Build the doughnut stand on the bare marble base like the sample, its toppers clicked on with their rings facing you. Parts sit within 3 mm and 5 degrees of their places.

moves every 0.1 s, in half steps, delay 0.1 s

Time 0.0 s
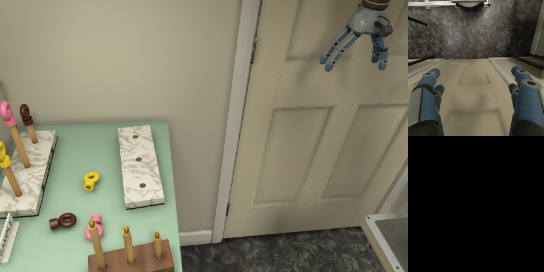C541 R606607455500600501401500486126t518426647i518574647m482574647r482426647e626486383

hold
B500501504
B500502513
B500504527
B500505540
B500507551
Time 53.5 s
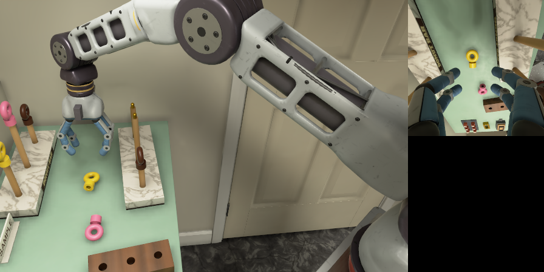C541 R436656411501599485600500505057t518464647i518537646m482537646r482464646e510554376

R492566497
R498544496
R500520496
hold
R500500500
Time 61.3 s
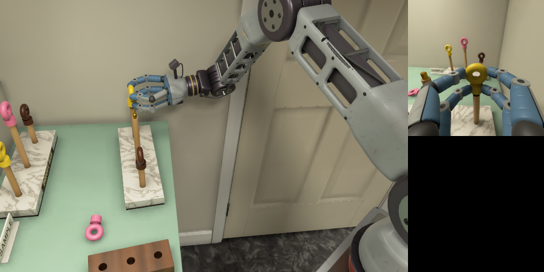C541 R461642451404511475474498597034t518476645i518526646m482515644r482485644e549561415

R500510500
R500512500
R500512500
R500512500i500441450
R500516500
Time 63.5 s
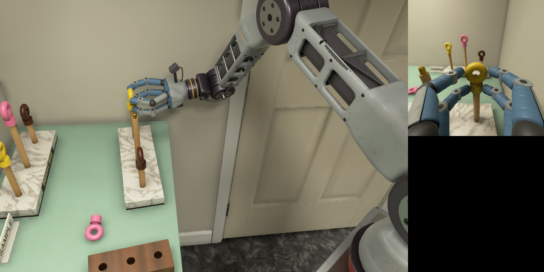C541 R461645451404511475474498597044t520471645i518531646m482519644r482481645e548563415

Rt499499501i500499500
R504498502t500498501i500502501m500506501r500495501
R515496506t500495500i500504500m500507500r500493500
R529494507t500496500m500506500
R544490507i500503500
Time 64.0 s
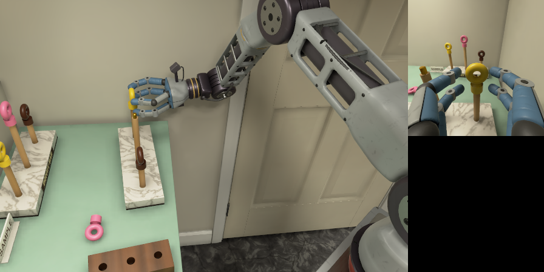C541 R462644452404511475474498597051t519466647i518533647m482532646r482468647e549562415

R553484498502498498500
R552474464507494495500
R544470428513490489500
R532468413522484484500
R522472408526478479500
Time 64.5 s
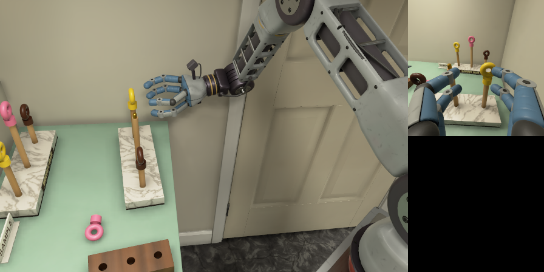C541 R474640447405515473472495596058t519463647i518537647m482536646r482463646e556550414

R512476409531474475500
R504480414535472474500
R495484415535470474500
R491486415535470474500
R487490416535472474500
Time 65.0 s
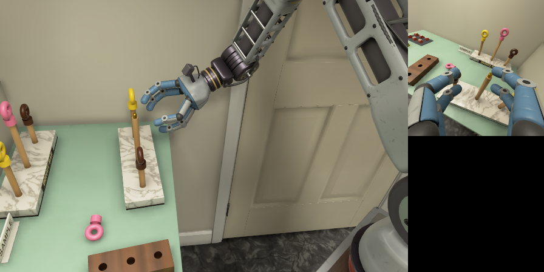C541 R479634421420546461447476581058t519463647i518537647m482536646r482463646e555527398

R481492417535472472500
R477496417535472472500
R473500417535472474500
R471504420535472474500
R468510422535472474500
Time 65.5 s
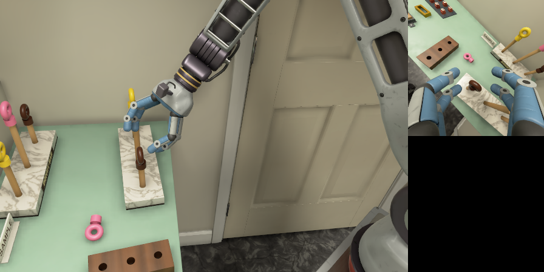C541 R474633398445576464422469554058t519463647i518537647m482536646r482463646e548511376

R464520426535474474500
R459528431535474474500
R456536439535474474500
R454544447535474474500
R451554456535474474500
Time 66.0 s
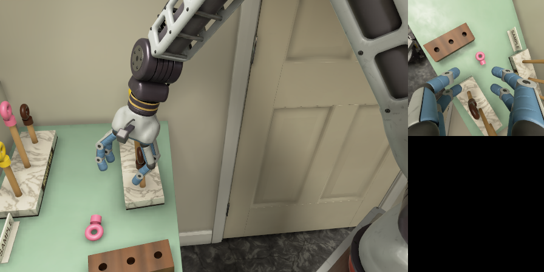C541 R465640379473595483405477523058t519463647i518537647m482536646r482463646e536509358

R450562464533474475500
R447572474531478477500
R446580482526480481500
R453580491519486488500
R464572498513492493500
